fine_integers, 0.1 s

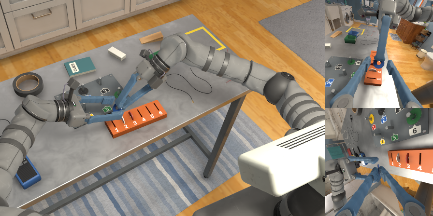R 594 82 130, -6 73 -68, 1 -68 -74, 2. L 593 110 125, 2 -93 -38, -100 -4 4, 52. Camera -58 352 1005, 52 -34 -78, -44 -89 10
59446,8229,13031,-23131,-370,674,219,59314,10996,12470,15337,-14346,9915,5217

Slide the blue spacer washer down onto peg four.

59439,8221,13043,-23124,-371,677,0,59322,10421,11898,15399,-14362,9939,1217
